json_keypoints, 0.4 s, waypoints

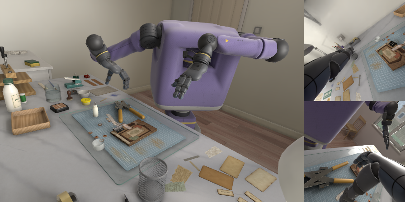R 259 -414 158, -1 0 -100, 47 88 0, 83, tips 17 -11 104, 26 92 107, 7 92 107. L 472 -144 202, 0 1 -100, -79 61 0, 26, tips 51 -88 63, 26 -130 85, 7 -130 85. Camera 1086 -365 433, -91 14 -39, 12 99 7
{"right": {"points": [260.0, -414.6, 278.0, 235.2, -459.5, 158.0, 283.4, -369.0, 158.0], "thumb": [16.7, -10.8, 104.2], "index": [26.3, 91.8, 106.6], "middle": [7.2, 91.8, 106.6]}, "left": {"points": [472.4, -145.1, 321.7, 454.2, -130.3, 201.8, 490.7, -158.4, 201.7], "thumb": [51.0, -88.2, 63.1], "index": [26.3, -129.9, 84.6], "middle": [7.2, -129.9, 84.6]}}

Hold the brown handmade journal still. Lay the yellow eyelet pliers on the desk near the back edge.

{"right": {"points": [244.7, -396.4, 242.2, 241.2, -447.4, 122.1, 246.6, -344.9, 122.3]}, "left": {"points": [444.1, -191.4, 248.1, 431.3, -172.6, 128.0, 458.0, -210.3, 128.1], "thumb": [50.7, -88.3, 63.1], "index": [26.3, -129.3, 84.4], "middle": [7.2, -129.3, 84.4]}}
